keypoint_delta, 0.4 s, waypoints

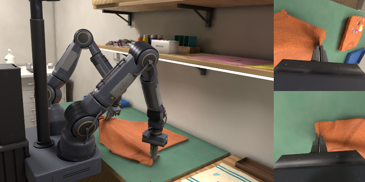R 102 588 1068, 0 100 0, -89 0 46, 2. L -149 504 1350, -29 87 39, -51 -49 70, 3. Base. Camera 615, 1 24 97, 100 -4 0

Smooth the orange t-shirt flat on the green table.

R500500500496501501504501497 L500497499502502498497498504 B500500500
